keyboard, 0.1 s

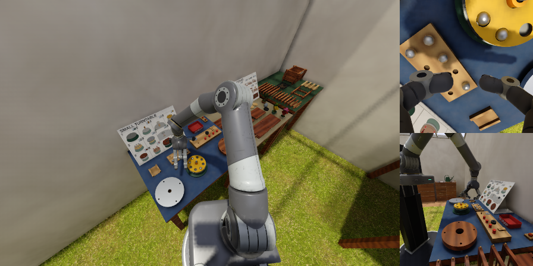R -128 802 512, 1 100 -7, 6 -7 -100, 32, tips 0 -29 158, 30 124 157, 0 27 160, -30 125 157. Base. Camera 1703, 0 75 66, 100 0 0

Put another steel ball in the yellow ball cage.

> a16 f11 w11 k1 q1
